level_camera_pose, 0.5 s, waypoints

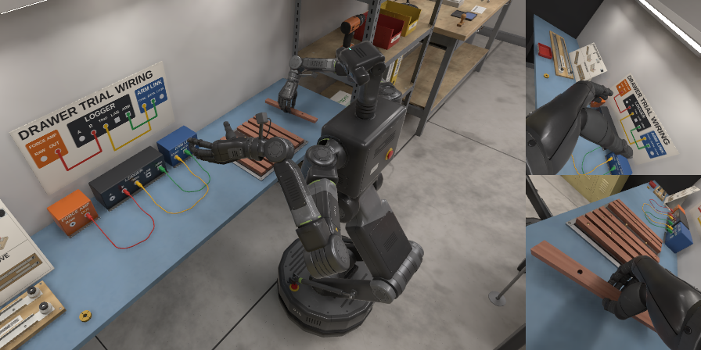R 139 1122 1571, 6 100 -4, -54 0 -84, 22, tips 16 27 124, 21 64 126, 4 64 125, -12 63 122, -28 60 109. L -154 686 843, -57 14 81, 81 -9 58, 96, tips 15 12 123, 21 -106 124, 4 -106 125, -13 -107 122, -28 -104 102. Base. Camera 1994, 0 71 70, 100 0 0
R535780643506600496446500416022t500500500i500500500m500500500r500500500l500500500 L461671461443514581581491558096t500500500i500500500m500500500r500500500l500500500 B500500500

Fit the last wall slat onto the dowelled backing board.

R527778633503600494409500458007t500521493i499487496m500495498r500497499l500501500
